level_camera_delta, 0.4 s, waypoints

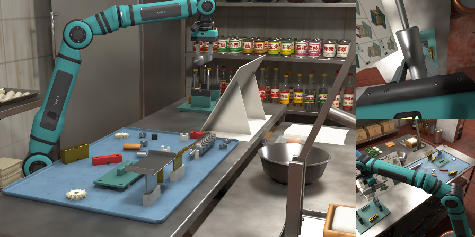R 115 254 2088, 0 100 -1, -94 0 35, 43. Base. Camera 495, 0 25 97, 100 0 0

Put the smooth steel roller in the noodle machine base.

R519553584500500500490 B500500500
